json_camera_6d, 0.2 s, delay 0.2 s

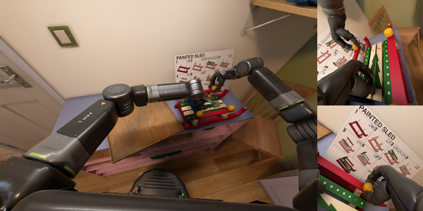R 353 -118 668, 1 64 77, -21 -75 62, 21, tips 15 27 124, 24 62 125, 6 63 125, -10 40 65, -21 39 59. L 237 8 639, 0 63 78, -72 54 -44, 15, tips 14 -32 124, 24 -62 126, 7 -61 125, -10 -40 66, -21 -39 60. Base. Head 3 49. Camera 580, 0 -63 -78
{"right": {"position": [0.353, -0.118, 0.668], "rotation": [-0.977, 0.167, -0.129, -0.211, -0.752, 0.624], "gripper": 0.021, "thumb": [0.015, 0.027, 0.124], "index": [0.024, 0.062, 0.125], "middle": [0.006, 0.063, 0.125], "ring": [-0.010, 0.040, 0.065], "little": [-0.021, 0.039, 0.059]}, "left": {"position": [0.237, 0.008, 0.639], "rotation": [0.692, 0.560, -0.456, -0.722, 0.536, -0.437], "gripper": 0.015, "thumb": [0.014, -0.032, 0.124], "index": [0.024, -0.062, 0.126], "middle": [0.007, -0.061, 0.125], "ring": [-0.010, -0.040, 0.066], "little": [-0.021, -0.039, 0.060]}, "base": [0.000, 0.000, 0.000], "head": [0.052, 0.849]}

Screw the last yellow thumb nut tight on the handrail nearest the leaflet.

{"right": {"position": [0.353, -0.118, 0.669], "rotation": [-0.834, -0.425, 0.352, 0.551, -0.640, 0.536], "gripper": 0.005, "thumb": [0.018, 0.056, 0.114], "index": [0.021, 0.047, 0.119], "middle": [0.005, 0.048, 0.118], "ring": [-0.010, 0.040, 0.061], "little": [-0.020, 0.040, 0.055]}, "left": {"position": [0.233, 0.019, 0.652], "rotation": [0.696, 0.559, -0.451, -0.718, 0.539, -0.440], "gripper": 0.022, "thumb": [0.017, -0.025, 0.126], "index": [0.023, -0.063, 0.126], "middle": [0.007, -0.063, 0.126], "ring": [-0.010, -0.040, 0.065], "little": [-0.021, -0.039, 0.059]}, "base": [0.000, 0.000, 0.000], "head": [0.053, 0.849]}
